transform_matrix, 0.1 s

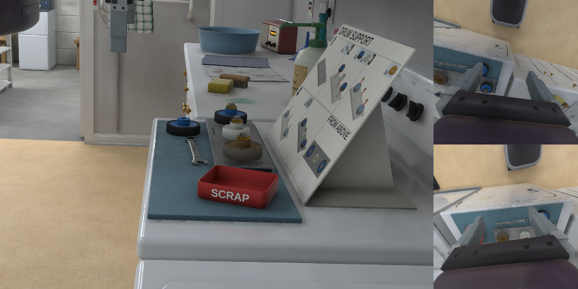R 337 -248 225, 0 0 -100, 0 100 0, 94. L 354 22 250, 0 0 -100, 0 100 0, 94. Base. Camera 347 -1413 370, 15 95 -28, 99 -14 6
right matrix: -1.000 -0.001 -0.005 0.337 -0.001 1.000 0.003 -0.248 0.005 0.003 -1.000 0.225; gripper: 0.094
left matrix: -1.000 0.000 -0.004 0.354 0.000 1.000 0.003 0.022 0.004 0.003 -1.000 0.250; gripper: 0.094
base: 0.000 0.000 0.000

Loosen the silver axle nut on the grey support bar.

right matrix: -1.000 0.000 -0.004 0.336 0.000 1.000 0.002 -0.248 0.004 0.002 -1.000 0.225
left matrix: -1.000 0.000 -0.002 0.353 0.000 1.000 0.003 0.022 0.002 0.003 -1.000 0.251
base: 0.022 -0.013 0.000
